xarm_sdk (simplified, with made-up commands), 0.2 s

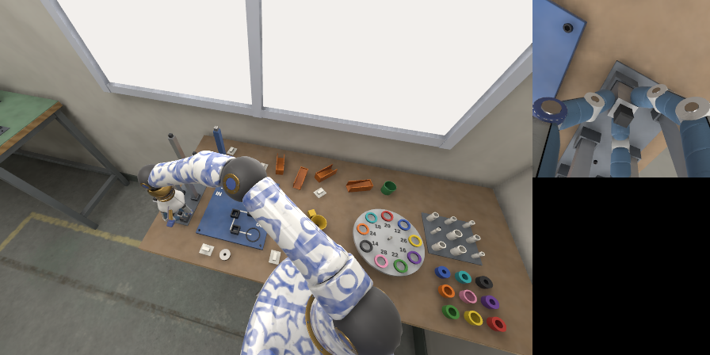R 273 568 58, 0 0 -100, 1 100 0, 18, tips 0 -15 146, 17 9 146, -16 8 147. Base. Camera 10 169 813, 55 13 -82, 24 -97 0
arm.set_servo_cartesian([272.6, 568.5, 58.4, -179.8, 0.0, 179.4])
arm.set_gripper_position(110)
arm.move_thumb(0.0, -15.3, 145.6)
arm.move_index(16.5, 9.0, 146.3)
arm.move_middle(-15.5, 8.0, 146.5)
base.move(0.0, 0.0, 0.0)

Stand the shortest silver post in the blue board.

arm.set_servo_cartesian([272.7, 566.8, 84.0, -179.8, 0.0, 179.4])
arm.set_gripper_position(20)
arm.move_thumb(0.0, -10.9, 143.4)
arm.move_index(8.8, 5.4, 142.6)
arm.move_middle(-7.1, 4.1, 142.7)
base.move(0.1, 0.0, 0.0)
